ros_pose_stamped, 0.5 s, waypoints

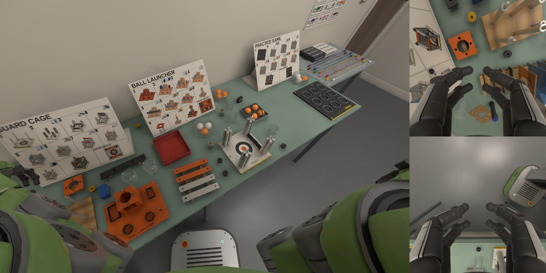R 228 -612 191, 0 0 -100, -47 88 0, 29, tips 19 -23 146, 18 23 147, -18 23 147, -18 -23 147. L 327 619 158, 0 -1 -100, -100 -8 0, 17, tips 18 16 147, 18 -16 147, -18 -17 147, -18 17 147. Base. Camera 104 -5 729, 58 -4 -81, -6 -100 0
right_pose: {position: {x: 0.2281, y: -0.6124, z: 0.1908}, orientation: {x: -0.242, y: 0.970, z: 0.001, w: 0.000}}
right_gripper: {position: 0.0294}
right_thumb: {thumb_x: 0.0187, thumb_y: -0.0227, thumb_z: 0.1464}
right_index: {index_x: 0.0184, index_y: 0.0227, index_z: 0.1467}
right_middle: {middle_x: -0.0184, middle_y: 0.0230, middle_z: 0.1466}
right_ring: {ring_x: -0.0184, ring_y: -0.0230, ring_z: 0.1467}
left_pose: {position: {x: 0.3266, y: 0.6187, z: 0.1581}, orientation: {x: 0.736, y: -0.677, z: 0.004, w: 0.004}}
left_gripper: {position: 0.0165}
left_thumb: {thumb_x: 0.0184, thumb_y: 0.0162, thumb_z: 0.1465}
left_index: {index_x: 0.0184, index_y: -0.0163, index_z: 0.1467}
left_middle: {middle_x: -0.0184, middle_y: -0.0167, middle_z: 0.1468}
left_ring: {ring_x: -0.0184, ring_y: 0.0166, ring_z: 0.1467}
base: {forward: 0.0000, left: 0.0000, turn_left: 0.000}

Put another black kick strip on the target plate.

right_pose: {position: {x: 0.2283, y: -0.6117, z: 0.1911}, orientation: {x: -0.242, y: 0.970, z: 0.001, w: 0.000}}
right_gripper: {position: 0.0296}
right_thumb: {thumb_x: 0.0180, thumb_y: -0.0233, thumb_z: 0.1470}
right_middle: {middle_x: -0.0184, middle_y: 0.0234, middle_z: 0.1462}
right_ring: {ring_x: -0.0184, ring_y: -0.0230, ring_z: 0.1472}
left_pose: {position: {x: 0.2516, y: 0.7129, z: 0.1347}, orientation: {x: 0.813, y: -0.582, z: 0.000, w: 0.000}}
left_thumb: {thumb_x: 0.0184, thumb_y: 0.0161, thumb_z: 0.1465}
left_index: {index_x: 0.0184, index_y: -0.0164, index_z: 0.1466}
left_middle: {middle_x: -0.0184, middle_y: -0.0175, middle_z: 0.1469}
left_ring: {ring_x: -0.0184, ring_y: 0.0167, ring_z: 0.1467}
base: {forward: 0.0000, left: -0.0001, turn_left: 0.000}
